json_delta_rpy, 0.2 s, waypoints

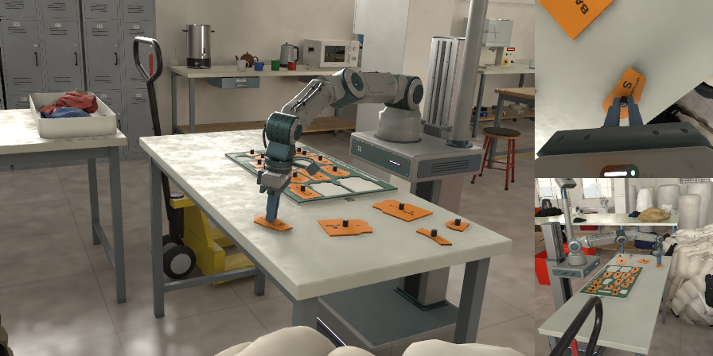R 711 330 846, 6 -7 -100, 69 73 -1, 13. Base. Camera 1275 1430 1329, -43 -85 -30, -90 44 4

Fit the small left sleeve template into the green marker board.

{"arm": {"position": {"x": -7.2, "y": -8.7, "z": 21.8}, "rotation": {"roll": 0.0, "pitch": 0.0, "yaw": -4.0}, "grip": 0.00}}
